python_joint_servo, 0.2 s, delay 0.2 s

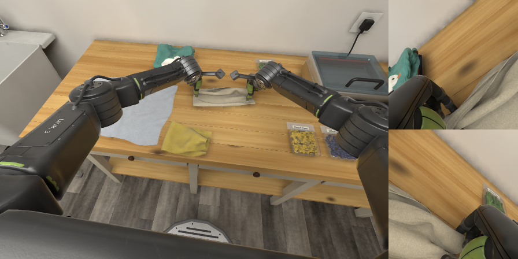R joints 71 19 -87 54 48 -48 49, 687 -141 855, 0 0 -100, 100 1 0, 8, tips 15 29 124, 15 62 125, 7 44 71, -10 40 64, -21 39 57. L joints 69 12 -84 52 42 -53 55, 682 79 856, 0 -1 -100, -100 -2 0, 14, tips 15 -25 124, 15 -64 125, 6 -43 71, -9 -41 63, -21 -39 57. Torso joints 469. Base. Head 8 56. Camera 106 10 1426, 55 8 -83, 14 -99 0
right.servo_j([1.235, 0.340, -1.519, 0.948, 0.845, -0.841, 0.860])
right.gripper.move(0.008)
right.move_thumb(0.015, 0.029, 0.124)
right.move_index(0.015, 0.062, 0.125)
right.move_middle(0.007, 0.044, 0.071)
right.move_ring(-0.010, 0.040, 0.064)
right.move_little(-0.021, 0.039, 0.057)
left.servo_j([1.207, 0.207, -1.458, 0.902, 0.742, -0.919, 0.954])
left.gripper.move(0.014)
left.move_thumb(0.015, -0.025, 0.124)
left.move_index(0.015, -0.064, 0.125)
left.move_middle(0.006, -0.043, 0.071)
left.move_ring(-0.009, -0.041, 0.063)
left.move_little(-0.021, -0.039, 0.057)
torso.move(0.469)
base.move(0.000, 0.000, 0.000)
head.move(0.141, 0.977)

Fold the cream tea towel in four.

right.servo_j([1.260, 0.354, -1.548, 0.976, 0.863, -0.848, 0.879])
right.gripper.move(0.007)
right.move_thumb(0.015, 0.030, 0.124)
right.move_index(0.015, 0.063, 0.125)
right.move_middle(0.007, 0.044, 0.072)
left.servo_j([1.217, 0.217, -1.454, 0.925, 0.742, -0.937, 0.958])
left.gripper.move(0.012)
left.move_thumb(0.015, -0.026, 0.124)
left.move_index(0.015, -0.063, 0.125)
left.move_middle(0.006, -0.043, 0.072)
left.move_ring(-0.009, -0.040, 0.064)
left.move_little(-0.021, -0.040, 0.058)
torso.move(0.471)
head.move(0.139, 0.976)
